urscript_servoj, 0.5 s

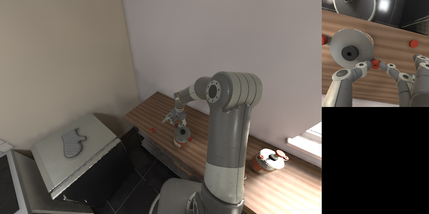R joints -5 30 12 108 -22 51 -63, 562 139 177, 0 0 -100, 32 95 0, 18, tips 0 -22 174, 30 107 170, 0 19 177, -30 107 170. Torso joints 899. Base. Camera 21 171 883, 71 13 -69, 18 -98 0
servoj([-0.0955, 0.5183, 0.2111, 1.8800, -0.3765, 0.8822, -1.0967])
rq_move(225)
set_thumb([0.000, -0.022, 0.174])
set_index([0.030, 0.107, 0.170])
set_middle([0.000, 0.019, 0.177])
set_ring([-0.030, 0.107, 0.170])
set_torso([0.899])
set_base([0.000, 0.000, 0.0000])

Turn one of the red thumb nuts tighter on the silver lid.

servoj([-0.2949, 0.5069, -0.0280, 1.8815, -0.2130, 0.8783, -0.1742])
rq_move(250)
set_thumb([0.000, 0.002, 0.163])
set_index([0.030, 0.096, 0.176])
set_middle([0.000, -0.021, 0.156])
set_ring([-0.030, 0.097, 0.175])
set_base([0.000, 0.000, 0.0001])
